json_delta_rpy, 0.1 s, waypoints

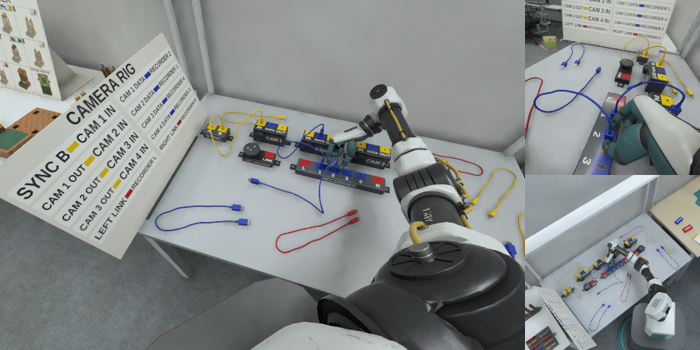R 389 -497 826, -35 35 -87, 74 68 -3, 9, tips 14 29 124, 16 62 125, 7 45 64, -10 42 57, -22 41 52. Base. Head -29 50. Camera 88 -43 1403, 52 -31 -80, -48 -88 3

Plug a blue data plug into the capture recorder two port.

{"arm": {"position": {"x": -0.4, "y": -0.3, "z": 0.1}, "rotation": {"roll": -0.2, "pitch": -0.4, "yaw": 0.0}, "grip": 0.18, "thumb": {"thumb_x": 0.8, "thumb_y": -6.2, "thumb_z": 0.0}, "index": {"index_x": -0.7, "index_y": 6.9, "index_z": 0.1}, "middle": {"middle_x": 0.0, "middle_y": -0.6, "middle_z": 2.7}, "ring": {"ring_x": -0.1, "ring_y": -0.3, "ring_z": 1.9}, "little": {"little_x": 0.0, "little_y": -0.3, "little_z": 2.0}}, "base": {"forward": -0.1, "left": 0.3, "turn_left": 0.0}, "head": {"pan": -0.3, "tilt": 0.0}}
